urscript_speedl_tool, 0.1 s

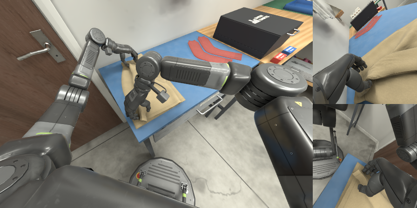R -78 403 219, 16 98 8, -87 18 -46, 42, tips 15 18 124, 21 75 125, 4 74 125, -13 75 121, -27 75 109. L -172 404 585, 15 99 9, -85 17 -51, 42, tips 15 -18 124, 21 -75 125, 4 -75 126, -12 -74 122, -28 -75 109. Base. Head 15 48. Camera 603, -3 83 55, 100 4 0

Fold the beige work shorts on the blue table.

speedl(in_tool([0.000, 0.000, 0.000, 0.00, 0.00, 0.00]), a=5) # right
rq_move(144) # right
set_thumb([0.000, 0.000, 0.000]) # right
set_index([0.000, 0.000, 0.000]) # right
set_middle([0.000, 0.000, 0.000]) # right
set_ring([0.000, 0.000, 0.000]) # right
set_little([0.000, 0.000, 0.000]) # right
speedl(in_tool([0.000, 0.000, 0.000, 0.00, 0.00, 0.00]), a=5) # left
rq_move(144) # left
set_thumb([0.000, 0.000, 0.000]) # left
set_index([0.000, 0.000, 0.000]) # left
set_middle([0.000, 0.000, 0.000]) # left
set_ring([0.000, 0.000, 0.000]) # left
set_little([0.000, 0.000, 0.000]) # left
set_base([0.000, 0.000, 0.00])
set_head([0.00, 0.00])
